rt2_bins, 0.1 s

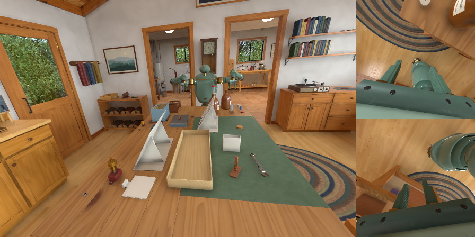R 320 -316 194, 0 0 -100, -78 63 0, 33. L 433 405 219, 0 1 -100, 31 -95 -1, 68. Base. Camera 2674 204 630, -90 -25 -36, -24 97 -8

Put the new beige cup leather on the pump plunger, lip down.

0 128 128 128 128 128 128 179 128 128 128 128 128 128 97 127 140 125
